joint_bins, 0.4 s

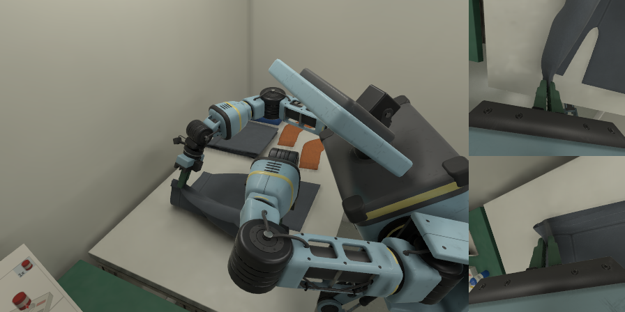R joints 127 43 -101 85 -90 61 -113, 657 -244 112, 36 19 -91, -37 -87 -32, 7. L joints 134 13 -89 121 103 -87 85, 331 -2 164, 2 1 -100, -38 -92 -2, 4. Torso joints 372. Base. Camera 405 675 839, 5 -83 -55, -100 -5 -2

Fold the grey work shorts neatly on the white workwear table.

115 172 144 148 151 98 100 18 139 96 135 107 140 128 140 0 127 128 128 128
